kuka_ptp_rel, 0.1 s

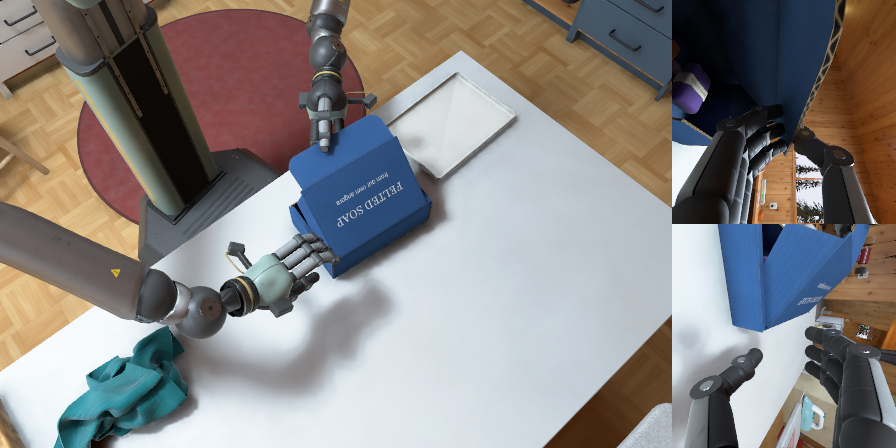R joints 76 48 -117 75 0 38 59, 640 -179 948, 22 84 -49, 6 49 87, 49, tips 0 -34 144, 23 32 147, 0 32 146, -23 32 146. L joints 47 44 -110 101 46 8 -129, 523 -3 996, 60 -80 3, -3 1 100, 0, tips 0 10 144, 23 -9 147, 0 -5 145, -23 -2 145. Torso joints 856. Base. Camera 941 -458 1841, -32 36 -88, 79 61 -4

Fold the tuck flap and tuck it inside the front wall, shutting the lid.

R: PTP_REL {A1 -1.87, A2 -3.92, A3 1.58, A4 -5.02, A5 0.19, A6 2.59, A7 0.97}
R: GRIP(56.7)
R: SET_thumb({thumb_x 0.0, thumb_y 2.2, thumb_z 0.0})
R: SET_index({index_x 0.0, index_y -2.4, index_z 0.0})
R: SET_middle({middle_x 0.0, middle_y -2.4, middle_z 0.0})
R: SET_ring({ring_x 0.0, ring_y -1.4, ring_z 0.0})
L: PTP_REL {A1 -1.46, A2 -1.70, A3 0.41, A4 -3.47, A5 2.57, A6 3.09, A7 -1.01}
